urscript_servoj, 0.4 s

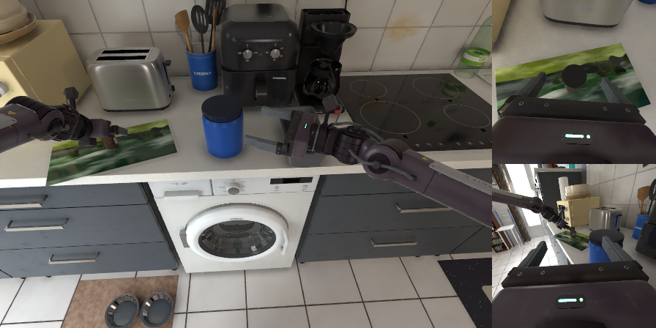R joints 60 54 -75 94 -2 29 70, 617 -60 1120, 40 92 0, 92 -40 0, 110. L joints 95 41 -124 53 -23 5 116, 785 399 982, 71 0 -71, 0 -100 0, 110. Torso joints 770. Camera 139 -4 1483, 70 -4 -72, -6 -100 0
servoj([1.0551, 0.9501, -1.3028, 1.6404, -0.0316, 0.5021, 1.2231]) # right
rq_move(1) # right
servoj([1.6613, 0.7090, -2.1699, 0.9250, -0.4061, 0.0801, 2.0196]) # left
rq_move(0) # left
set_torso([0.770])

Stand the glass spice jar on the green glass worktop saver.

servoj([1.7902, 0.8981, -2.1144, 1.2151, -0.5253, -0.0351, 1.9715]) # left
